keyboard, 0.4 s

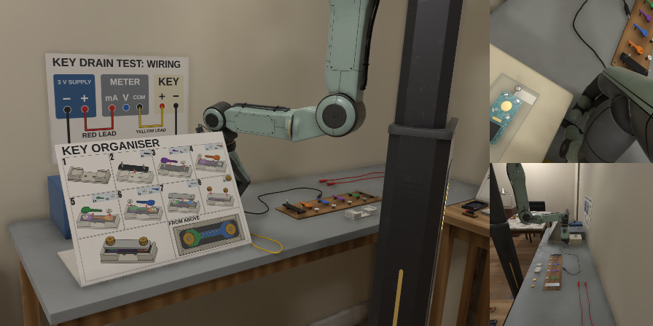R -61 427 1269, -36 91 -20, 79 41 46, 0, tips 22 43 129, 25 66 132, 8 54 76, -14 52 67. Base. Camera 1265, 1 23 97, 100 -3 0

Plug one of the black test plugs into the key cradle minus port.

> a5 w7 thumb 1 0 0
